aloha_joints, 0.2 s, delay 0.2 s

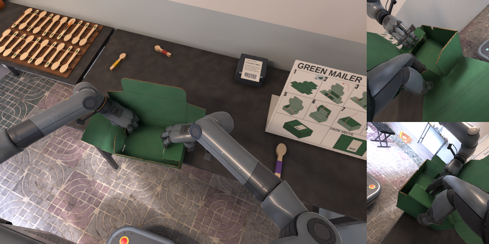R joints 52 56 -65 105 101 -52 -51, 519 -64 851, 0 6 -100, -11 99 6, 66, tips 17 9 124, 28 90 124, 6 93 124, -16 89 121. L joints 23 47 -33 100 83 -65 -64, 544 155 807, 12 -6 -99, 3 100 -6, 0, tips 17 -38 122, 24 -53 125, 6 -51 124, -13 -49 120. Torso joints 668. Base. Camera 210 -183 1659, 45 15 -88, 32 -95 0
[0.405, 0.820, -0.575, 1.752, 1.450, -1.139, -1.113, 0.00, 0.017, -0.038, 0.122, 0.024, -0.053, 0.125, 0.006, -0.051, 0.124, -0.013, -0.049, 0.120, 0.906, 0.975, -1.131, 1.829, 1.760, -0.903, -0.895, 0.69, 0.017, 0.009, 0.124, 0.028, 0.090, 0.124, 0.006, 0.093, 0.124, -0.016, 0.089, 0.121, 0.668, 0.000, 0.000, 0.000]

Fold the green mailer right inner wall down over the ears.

[0.412, 0.806, -0.586, 1.719, 1.456, -1.143, -1.130, 0.00, 0.019, -0.054, 0.117, 0.023, -0.043, 0.120, 0.006, -0.047, 0.122, -0.013, -0.049, 0.119, 0.931, 0.954, -1.171, 1.822, 1.691, -0.915, -0.839, 0.39, 0.020, 0.050, 0.114, 0.025, 0.060, 0.121, 0.006, 0.074, 0.123, -0.016, 0.080, 0.121, 0.667, 0.000, 0.000, 0.000]
